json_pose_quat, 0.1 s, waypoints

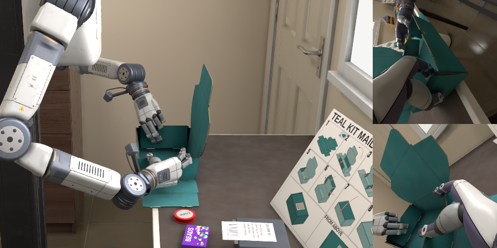R 319 -133 80, 0 100 -8, 99 1 11, 82, tips 20 2 127, 24 97 126, 8 99 126, -10 42 59, -21 41 53. L 302 99 45, 50 3 -86, 0 100 4, 20, tips 16 -30 124, 23 -66 125, 6 -63 124, -10 -43 56, -22 -42 51. Base. Camera 240 -1583 720, 9 93 -35, 100 -8 3
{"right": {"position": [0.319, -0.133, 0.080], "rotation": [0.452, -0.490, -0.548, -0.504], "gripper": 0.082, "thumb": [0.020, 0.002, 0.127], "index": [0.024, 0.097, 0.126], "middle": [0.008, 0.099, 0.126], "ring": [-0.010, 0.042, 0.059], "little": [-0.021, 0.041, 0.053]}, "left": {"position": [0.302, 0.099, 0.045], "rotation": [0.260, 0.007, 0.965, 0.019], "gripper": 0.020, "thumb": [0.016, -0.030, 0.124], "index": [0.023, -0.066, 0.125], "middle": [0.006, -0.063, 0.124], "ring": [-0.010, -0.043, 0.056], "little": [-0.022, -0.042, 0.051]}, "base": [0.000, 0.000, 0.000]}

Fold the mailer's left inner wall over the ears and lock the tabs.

{"right": {"position": [0.320, -0.133, 0.078], "rotation": [0.452, -0.491, -0.549, -0.504], "gripper": 0.083, "thumb": [0.015, 0.000, 0.126], "index": [0.024, 0.098, 0.126], "middle": [0.006, 0.099, 0.126], "little": [-0.020, 0.041, 0.054]}, "left": {"position": [0.302, 0.102, 0.042], "rotation": [0.258, -0.001, 0.966, -0.013], "gripper": 0.006, "thumb": [0.019, -0.054, 0.115], "index": [0.021, -0.051, 0.120], "middle": [0.006, -0.050, 0.119], "ring": [-0.010, -0.042, 0.057]}}
